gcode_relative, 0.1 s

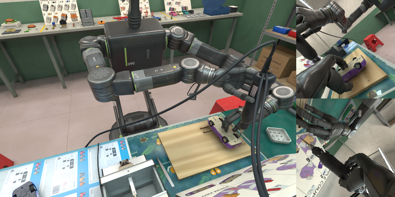R 628 232 1009, 99 12 3, -12 99 -7, 35, tips 16 21 124, 21 71 126, 4 71 125, -12 70 122, -28 68 109. L 567 262 796, 3 -50 -87, 0 87 -50, 48, tips 15 -16 124, 24 -78 125, 6 -79 125, -10 -40 66, -22 -39 60. Base. Camera 907 -180 1312, -76 22 -61, 29 96 -2

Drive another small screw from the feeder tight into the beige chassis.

T1 G91 G1 X-1.0 Y-0.8 Z-1.9 A0.0 B0.0 C0.0 S19.7
T2 G91 G1 X0.0 Y0.0 Z0.0 A0.0 B0.0 C0.0 S33.0
